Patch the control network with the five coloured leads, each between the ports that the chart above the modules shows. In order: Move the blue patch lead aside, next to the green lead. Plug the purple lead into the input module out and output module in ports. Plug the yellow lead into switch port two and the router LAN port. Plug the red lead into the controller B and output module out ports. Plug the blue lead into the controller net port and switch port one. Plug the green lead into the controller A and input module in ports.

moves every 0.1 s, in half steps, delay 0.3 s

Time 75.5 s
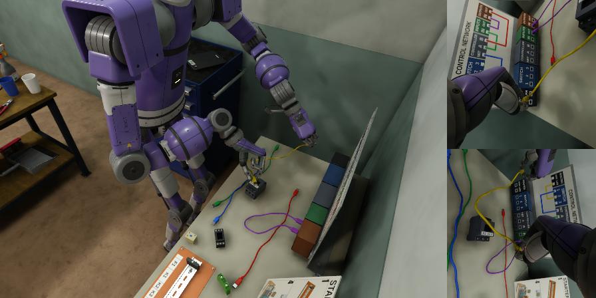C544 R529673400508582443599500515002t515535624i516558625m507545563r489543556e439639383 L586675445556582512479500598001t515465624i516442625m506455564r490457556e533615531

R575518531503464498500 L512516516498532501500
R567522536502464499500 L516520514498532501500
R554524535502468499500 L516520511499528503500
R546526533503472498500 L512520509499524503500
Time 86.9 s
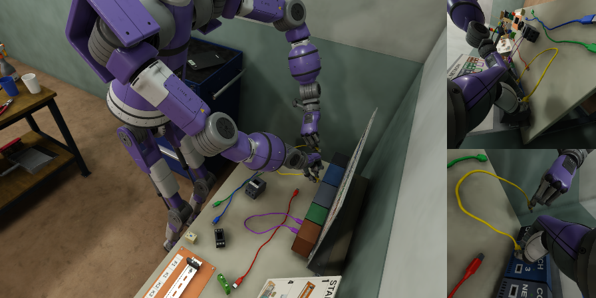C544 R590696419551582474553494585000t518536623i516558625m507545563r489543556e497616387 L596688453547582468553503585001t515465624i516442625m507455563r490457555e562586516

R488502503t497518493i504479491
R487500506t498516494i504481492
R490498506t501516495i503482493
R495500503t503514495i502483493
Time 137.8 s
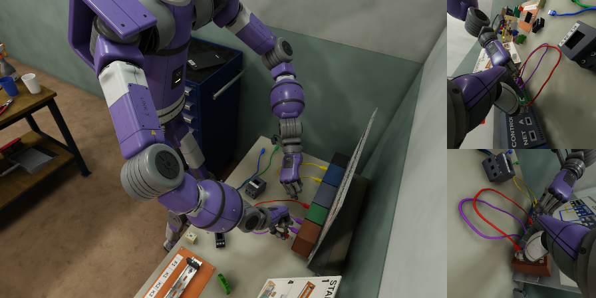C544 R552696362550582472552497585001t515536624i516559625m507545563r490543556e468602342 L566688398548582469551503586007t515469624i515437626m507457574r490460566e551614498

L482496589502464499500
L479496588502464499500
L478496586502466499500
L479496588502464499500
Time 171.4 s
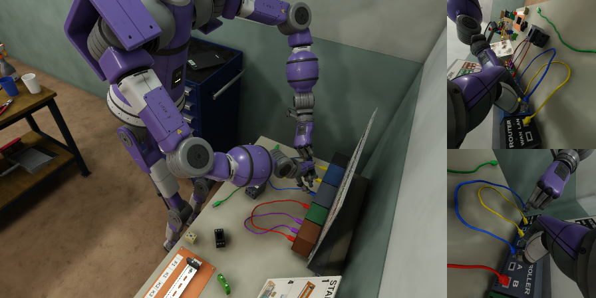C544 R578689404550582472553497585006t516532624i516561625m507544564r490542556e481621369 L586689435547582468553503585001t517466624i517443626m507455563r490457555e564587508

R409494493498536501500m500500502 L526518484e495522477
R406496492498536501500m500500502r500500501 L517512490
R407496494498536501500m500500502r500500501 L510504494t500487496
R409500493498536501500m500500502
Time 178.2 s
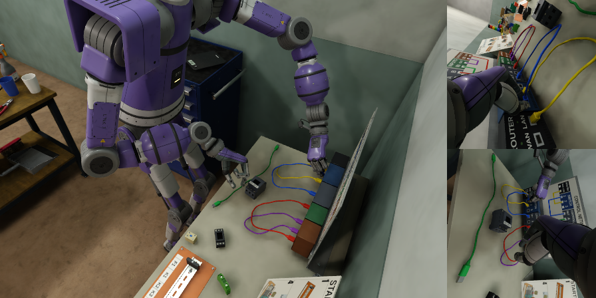C544 R516681400516582445596500528006t515532624i515563625m507543574r490540566e418636387 L597693424547582468553503585000t518464623i517443625m507455563r490457555e564593493

hold
hold
hold
L502502499500500500500
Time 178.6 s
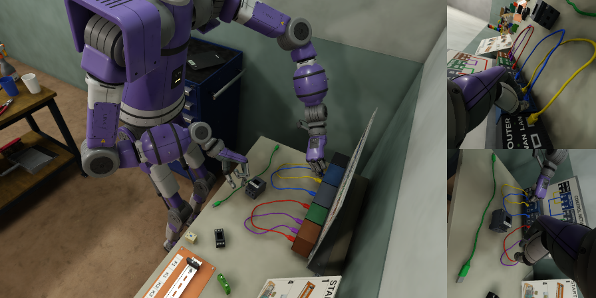C544 R516681400516582445596500528006t515532624i515563625m507543574r490540566e418636386 L596694424547582468553503585000t518464623i517443625m507455563r490457555e564594494

hold
L503500498
hold
hold
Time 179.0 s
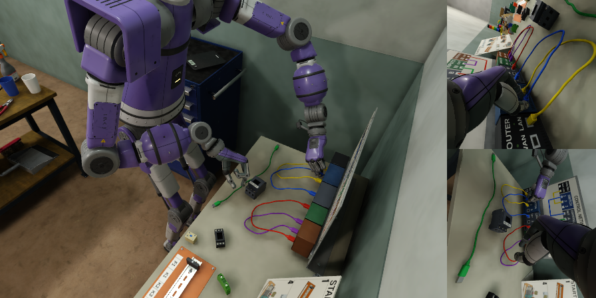C544 R517681399516582445596500528006t515532624i515563625m507543574r490540566e418636386 L595694424547582468553503585000t517464623i516443625m507455563r490457555e564594494

L500500500500500500500
hold
hold
hold
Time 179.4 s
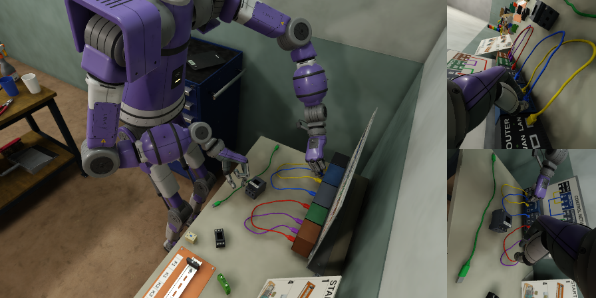C544 R517681399516582445596500528006t515532624i515563625m507543574r490540566e418636386 L595694425547583468553503585000t517464623i516443625m507455563r490457555e564594494

hold
Lt502481493i504521491
Lt500498499i500502499
L502500499t500501500i500499500
Lt500501500i500499500
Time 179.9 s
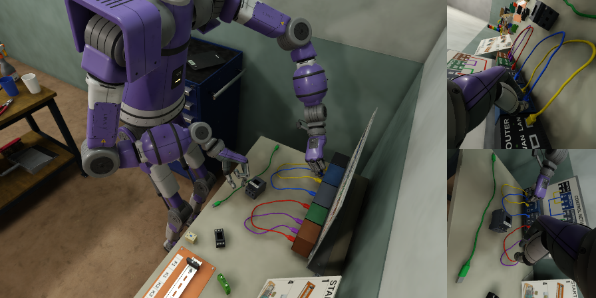C544 R517682399516582445596500528006t515532624i515563625m507543574r490540566e418636386 L595694425547583468553503585000t517464623i516443625m507455563r490457555e564594495

Lt500502500i500499500
Lt500502500i500498500
Lt500502500
hold
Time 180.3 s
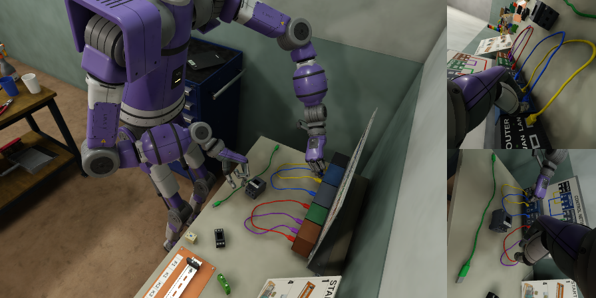C544 R517681399516582445596500528006t515532624i515563625m507543574r490540566e418636386 L595694425547583468553503585003t517467624i516441626m507455563r490457555e564594495

L498500501
L496502505499498498500
L490504511
L483506515
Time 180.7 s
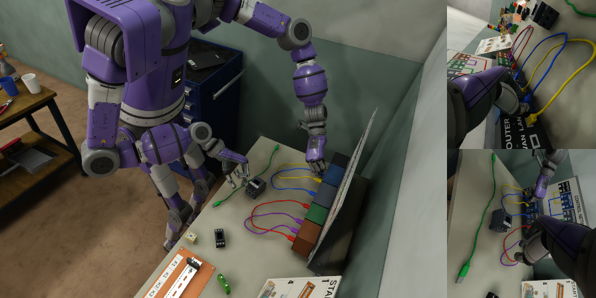C544 R517682399516582445596500528006t515532624i515563625m507543574r490540566e418636386 L596694424547583468553503585006t517469624i516439626m507455563r490457555e564594494

L482506513t499499500i500499500m500501505r500502504
Lm500501504r500501505
Lm499501508r500500506
L500500500t499500501m499500505r500501506
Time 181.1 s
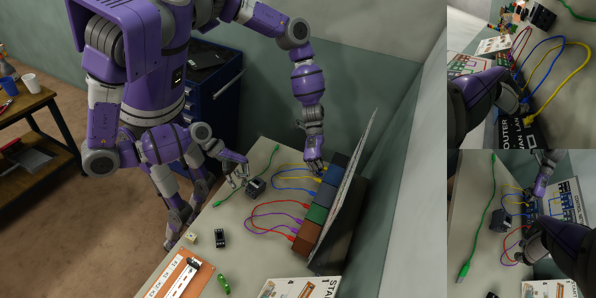C544 R517682399516582445596500528006t515532624i515563625m507543574r490540566e418636386 L594695426548582468552502585007t517469624i516439626m507455563r490457555e563595498

Lm500500503
Lt499497501i500506500m500500504r500502504
Lt499494500
Lt500496499i500504499r500500501
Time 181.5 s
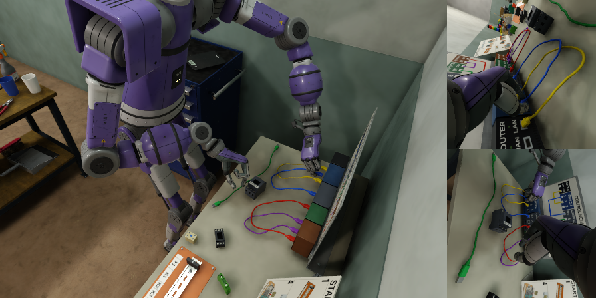C544 R517682399516582445596500528006t515532624i515563625m507543574r490540566e418636386 L592696427548582468553503585006t516468624i516438626m506457570r490458562e562596499

Lt501488496i502511496m500500499r500500499
Lt500497500i500501500m500500501r500499500
Lt500497499i500503499m500500501
L503498498t501491497i502509497m500500498r500500498
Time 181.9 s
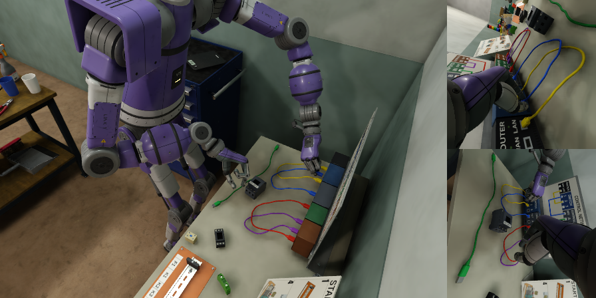C544 R517682399516582445596500528006t515532624i515563625m507543574r490540566e418636386 L592696427548582468553503585001t515465625i516443626m506457574r490460566e562596499

L509498495t500494498i501507498r500500497
L514496492m500500497
L520494487t500493498i501507498m500500497r500500497
L525492487499500498500m500500497r500500497
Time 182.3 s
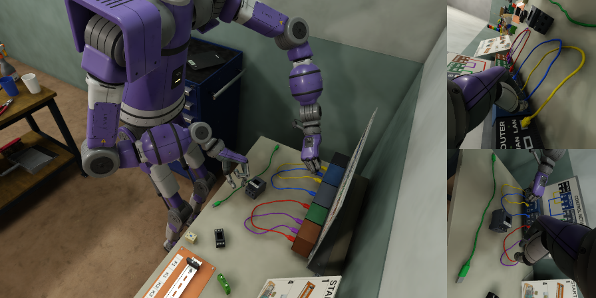C544 R517681399516582445596500528006t515532624i515563625m507543574r490540566e418636386 L592695427547582468553503585000t516462624i517445625m506457573r490459565e562596499

L528492485m500500497
L525494487i500506498m500500497r500500497
L524494490t497493498m500500497
L521496492t497494498i500505498r500499498
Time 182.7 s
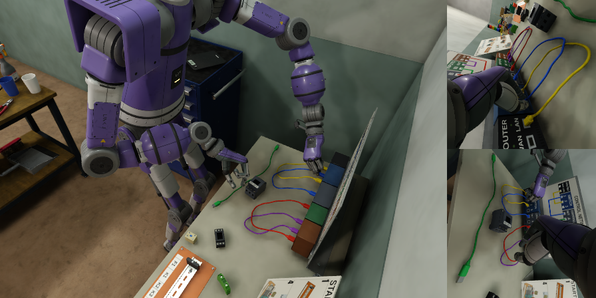C544 R516681400516582445596500528006t515532624i515563625m507543574r490540566e418636387 L594695426547582468553503585000t518462624i517446625m506457569r490459561e563595497

L514498496t497495499i500504499m500499498
L509500499m500499500r500499500
L504502500
L503502501t497497499i499503499m500500502r500500501
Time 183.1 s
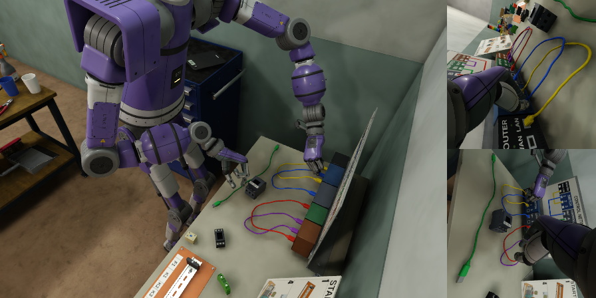C544 R516681400516582445596500528006t515532624i515563625m507543574r490540566e418636387 L594695426547583468553503585000t519463624i517446625m506456566r490459558e563595496

L503502501i500502499r500500502
Lm500501503r500501503
Lr500501503
Lt499498500m500500503
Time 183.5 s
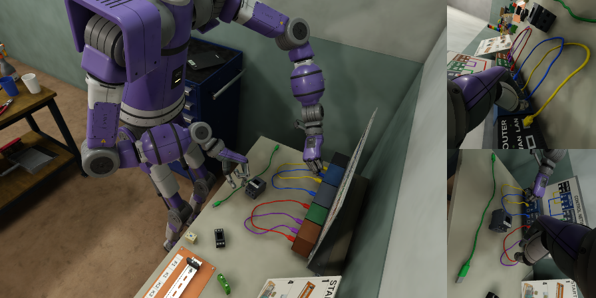C544 R517681399516582445596500528006t515532624i515563625m507543574r490540566e418636386 L594695426547582468553503585000t517462624i516445626m506456567r490458559e563595497

L500500500r500500502
Lm500500502
hold
Lr500500501
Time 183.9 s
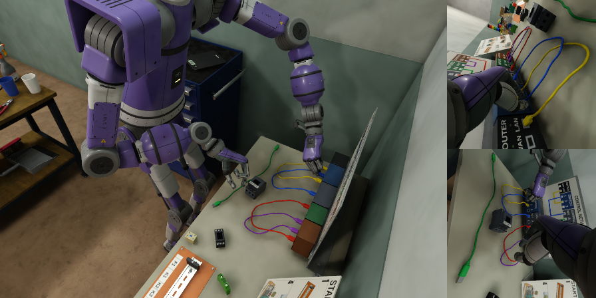C544 R516682399516582445596500528006t515532624i515563625m507543574r490540566e418636386 L594695426548582468553503585000t517462625i517445625m506456570r490459562e563596498

L500500500
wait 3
R497502499500506500500t500497500i500502500 L502500499t499499499i500502500
R496502500500514500500 L504502500t500499500i500501500
R491504501500522500500 Lt500501500i500499500
R488504500500528500500 L500498500t500502500
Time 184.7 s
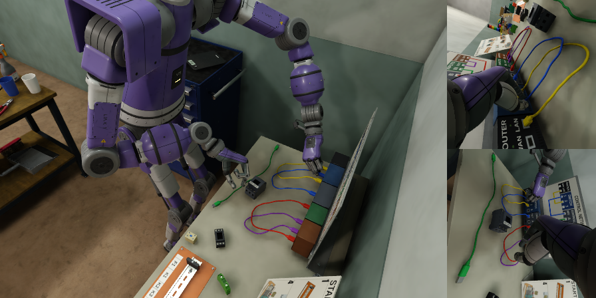C544 R517682399516582445596500528006t515532624i515563625m507543574r490540566e418636386 L594695426548582468553503585000t516462625i517445625m506456571r490459564e563596498

R487504501500534500500 L495488503t500503500i500498500
R487506501500538500500e511508545 L487474510t500503500i500497500
R484506501500538500500e517508532 L479464523t499505500i499494500m500500501r500500501
R486504499498538501500e519508531 L469462533500498500500i499496500m500500502
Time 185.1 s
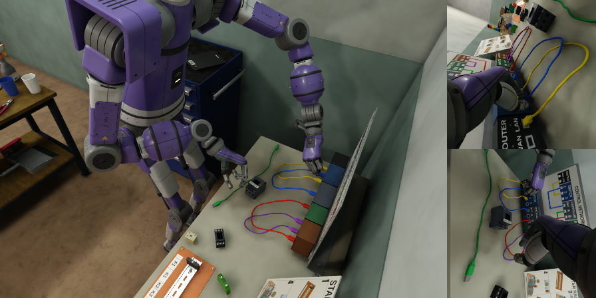C544 R514682399508582443599500513010t515529624i515564625m506543574r490540566e418638394 L594695426548582468553503585000t517463625i517443626m506456571r490459564e563596498

R486506499498536501500e520508532 L463470539500488500500r500500502
R488504500500534500500e525506518 L462476542500478500500m500500502
R488504500500532500500e527506502 L468488536501474502500
R487504498500530500500e527506498 L479494527500474500500
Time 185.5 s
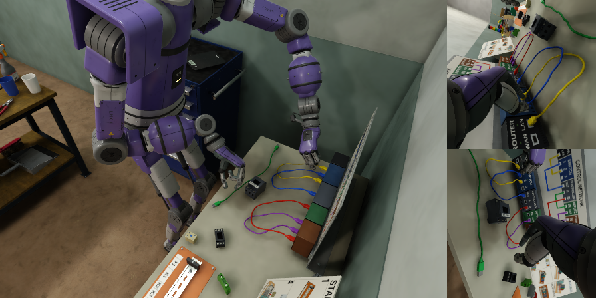C544 R511683399494582443599500489010t515529624i515564625m506543574r490540566e421639402 L590689430548582468552502585004t516467625i516439626m506456572r490459564e563591508

R487506498500528500500e522506505 L484498524500472500500
R487506498500532500500e528504507 L486498527500468500500r500501500
R486504499500536500500e529504513 L486500527499464498500
R485508498501538502500e527504517 L483502527499464498500
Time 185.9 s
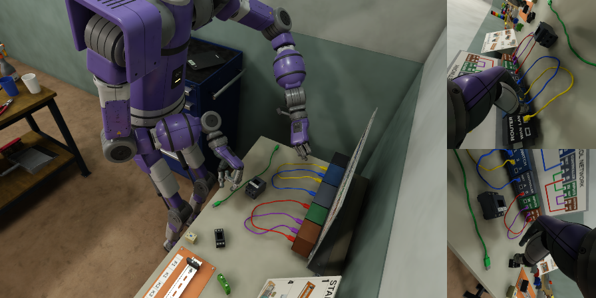C544 R507685399478582447592500461010t515529624i515564625m506543574r490540566e426641404 L582685438552582478536502593006t516469625i516438626m506456574r490459566e550599526

R483512496501538502500e527504517 L482502528500462500500
R486516497500536500500e527502514 L483500527499462498500
R485528498500536500500e529502506 L483502527501462497500
R487548498498530501500e529502498 L483504527502464499500
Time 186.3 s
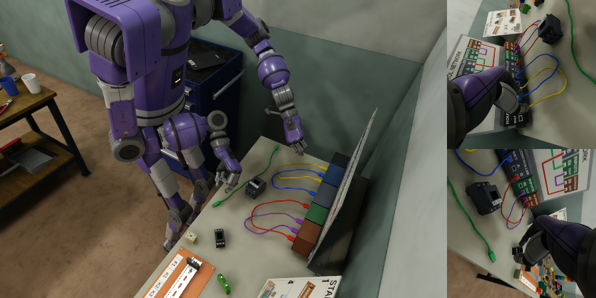C544 R503686399465582455579500439010t515529624i515564625m506543574r490540566e431642407 L579685445556582492512502599006t515469625i516438626m506456574r490460566e534611535

R492562498500520500500e527502495 L482504528500464500500
R496556498500510500500e517500497 L482502528500462500500
R497540499e510500501 L481502526502462499500
R500520500 L482502525502464499500
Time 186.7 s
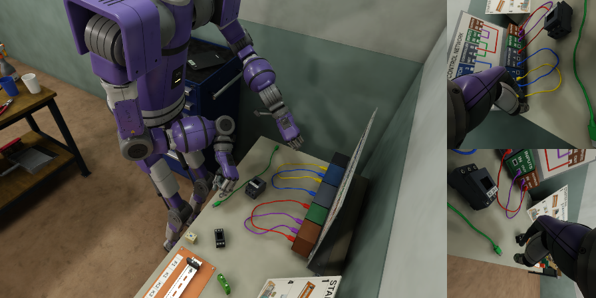C544 R500693399454582465561500420010t515529624i515564625m506543574r490540566e437642408 L575686452556582508484501599006t515469625i516438626m506456574r490460566e518620536

L482502528502464499500
L483502527502464499500
L483504527500464500500
L483504527500464500500
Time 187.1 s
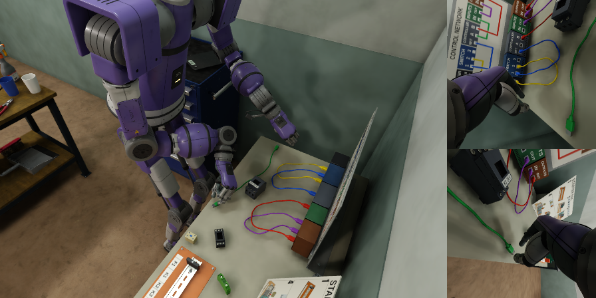C544 R499702399453582467557500418010t515529624i515564625m506543574r490540566e440642408 L571686459552582524457501590006t515469625i516438626m506456574r490460566e504627533

L482508528502462499500
L483516527502462499500e459518464
L485528526503466501500
L489546521503474501500
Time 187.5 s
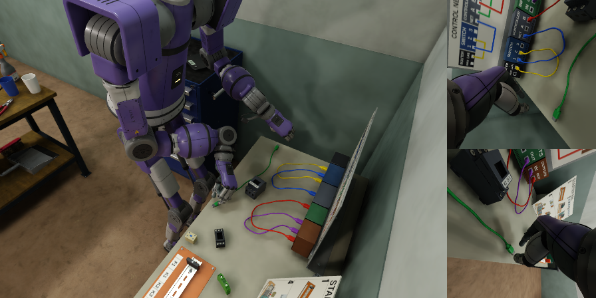C544 R499702399453582467557500418010t515529624i515564625m506543574r490540566e440642408 L568687464545582535437501578006t515469625i516438626m506456574r490460566e492631528

L492560514500482500500
L496552505500490500500
L498536501
L500518500
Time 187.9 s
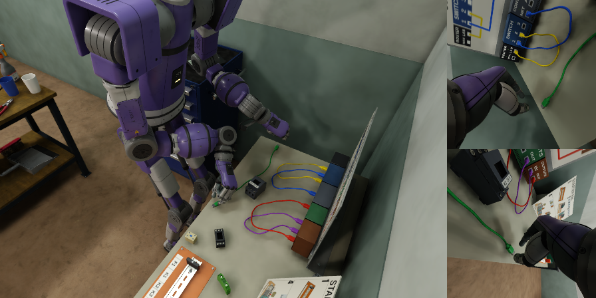C544 R499702399453582467557500418010t515529624i515564625m506543574r490540566e440642408 L564691471533582547419500558006t515469625i516438626m506456574r490460566e484635520

hold
L500500500
hold
R501502502 L500502500t499502500i499497500
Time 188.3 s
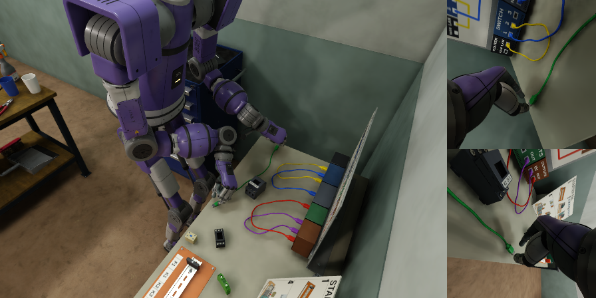C544 R499702399453582467557500418010t515529624i515564625m506543574r490540566e440642408 L563701472530582549415500553006t515469625i516438626m506456574r490460566e483636516

R502510503 L501510497500498500500
R505516504e513500494 L501516494
R504518502 L500520496500498500500
R501518502 L499518498
R501516502 L499516498
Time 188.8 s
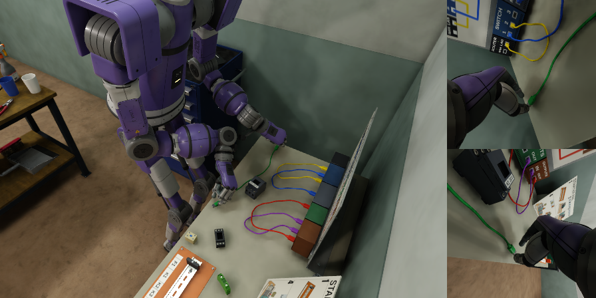C544 R499703399453582467557500418010t515529624i515564625m506543574r490540566e440642408 L563703472530582549415500552009t515471625i515436626m506456574r490460566e483637516

R500514500 L500514500
L500508500
R500502500 L500502500
hold
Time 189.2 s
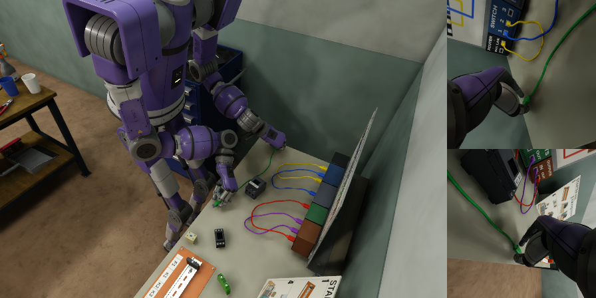C544 R500706400453582467557500418010t515529624i515564625m506543574r490540566e443642408 L563706471530582549414500552010t515471625i515436626m507456574r490460566e483637513

hold
Rt500503500i500499500 L500500500500498500500t500495500i500505500
Rt500504500i500497500 Lt500493500i501506500
Rt500504500 Lt500493500i501507500
Rt500503500i500497500 Lt500494500i501507500
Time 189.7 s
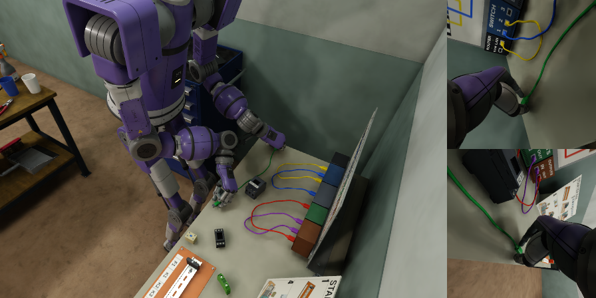C544 R500707400453582467557500418010t515529624i515564625m506543574r490540566e443642408 L563707471530582549414500552010t515471625i515436626m507456574r490460566e483638513

Rt500503500i500497500 Lt501496498i501505498
Rt500503500i500497500 Lt501490496i501510496m500500498r500499498
Ri500496500 Lt502485494i503514494m500500497r500500497
Ri500498499 Lt502484495m500500497r500500497
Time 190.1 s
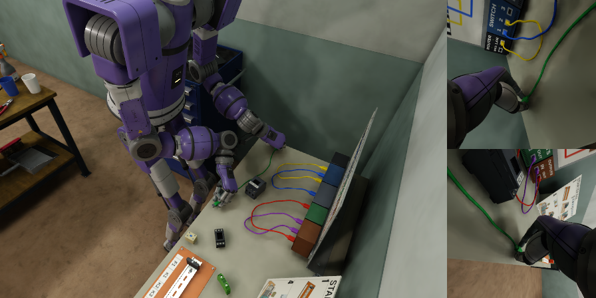C544 R500707400453582467557500418004t515533624i516561625m507543574r490540566e443642408 L563707471529582549414500551002t515466626i516441627m506456574r490460566e483638513

R500494500t500507498i501493498m500500498r500500498 L500492500i502514495m500500497r500500497
R500482500t501512496i502489496m500500497r500500497 L500482500m500500497r500500497
R502464499t501513496i502488496m500500497 L500466500m500500497r500500497
R502448496500494500500t501513496i502487496m500500497r500500497 L499448498500502500500
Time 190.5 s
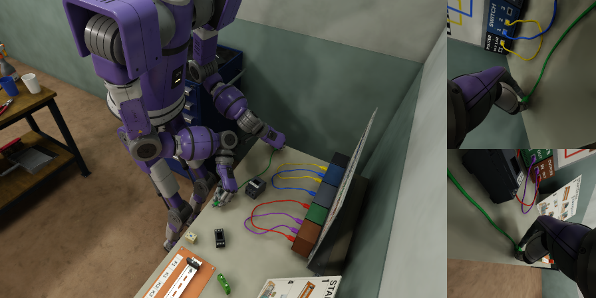C544 R500707400453582467557500418002t515534624i516560625m506543574r490540566e443642408 L563707471529582549414500551001t515465624i517442626m507456571r490460563e483638513

R506424494500484500500m500500497r500500497 L500422496500504500500m500500497r500499497
R509406488501474502500m500500497e481500458 L502406492500508500500e507488531
R524408474500468500500m500500497r500500497e493498443 L511410479500512500500e522494524
R541426456498464501500e504494441 L520426464500516500500m500500497r500499498e534502505
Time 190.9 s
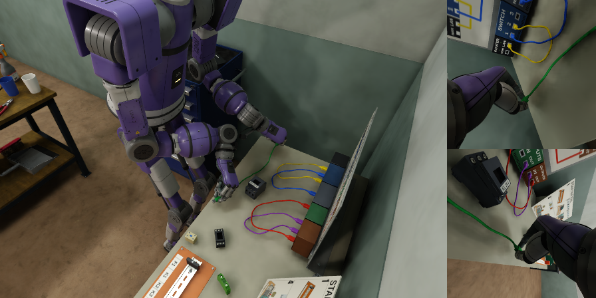C544 R501698399454582466560500420001t515535624i516559625m507543570r490540562e441642406 L563698471530582549414500552001t515465624i516442626m507456568r490460559e482637515

R558450438498464501500m500500497r500501497e507494454 L535450450500518500500e548508487
R569470425500464500500e512492450 L547470438500520500500
R574480422500462500500t502513495m500500497r500501498 L550482432500520500500m500499498r500499500
R576482421500462500500 L548482433500522500500
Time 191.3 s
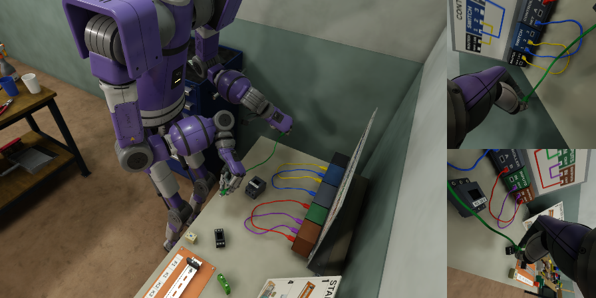C544 R507680392464582456577500437001t515535624i516558625m507544567r490540559e438642396 L566680465535582546420500560001t515465624i516442626m507456565r490458556e486635519

R572486425500464500500 L544484433500524500500
R563488435500464500500t502513496m500501499r500502499 L536486436500526500500
R552490454501462497500 L522490440500528500500
R542494469501460497500 L512494443497530499500
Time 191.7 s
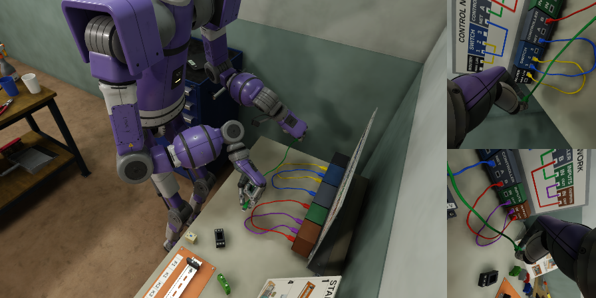C544 R524676375477582447592501460000t515536624i516558625m507544564r490542556e442639383 L577676451541582540431500572001t515465624i516442626m507455563r490457556e499638513

R533498485502462499500 L501498448498532501500
R526498493500462500500e496474455 L494498452500534500500
R523500500500462500500e494474456 L490500452500536500500
R521504504502462499500 L487502452498536501500
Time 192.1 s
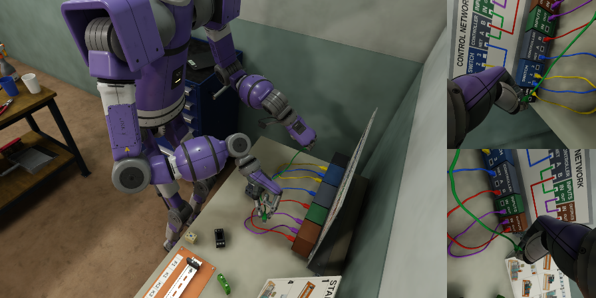C544 R535674365493582443599500488001t515536624i516558625m507545563r490544555e444634371 L581674437549582530448500585001t515465624i516442626m507455562r490457556e509638509

R519506505502462499500 L486506455498538501500
R519508507502462499500 L485508457498536501500
R520512509502462499500 L487512459498536501500
R518516510502462499500 L488514461498538501500
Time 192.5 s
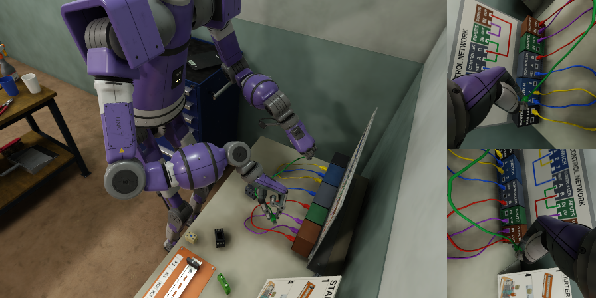C544 R541674365509582443599500517001t515536624i516558625m507545563r490544555e443629363 L579674426555582516472500596001t515465624i516442626m507455562r490457556e516635509

R518520510502462499500 L487518463498538501500
R518524510502462499500 L485522464498538501500
R517528513502462499500 L484526466498538501500
R517530516502462499500 L486528469498538501500
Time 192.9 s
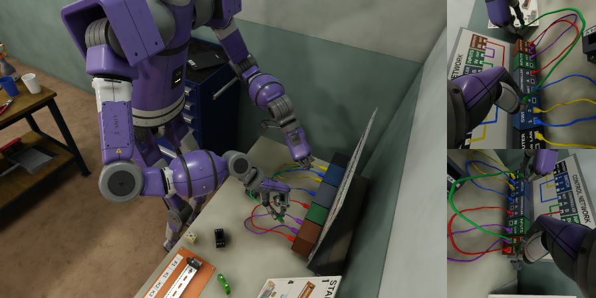C544 R545677367523582448591500541001t515536624i516558625m507545563r490544555e443625356 L577676418557582502496500600001t515465624i516442626m507455562r490457556e524632510

R517532516502462499500 L487528471498536501500
R518532515502462499500 L488528472498536501500
R517528513502464499500 L489530471498534501500
R513524510502470499500 L495534473498530501500
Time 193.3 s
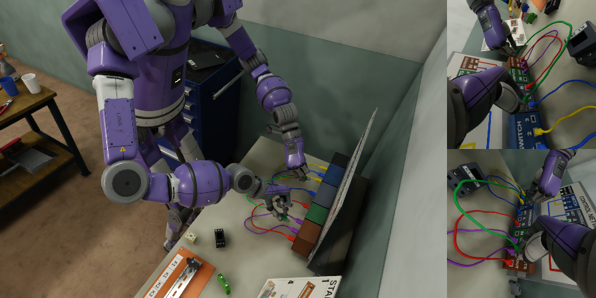C544 R550683371538582457576499565001t515536624i516558625m507545563r490544555e448619351 L573682409555582485525501597001t515465624i516442626m507455562r490457556e533627509

R509516506502480499500 L506538475498522501500
R504508502501490502500 L516538481499512503500
L518528484
R501500502 L514516489
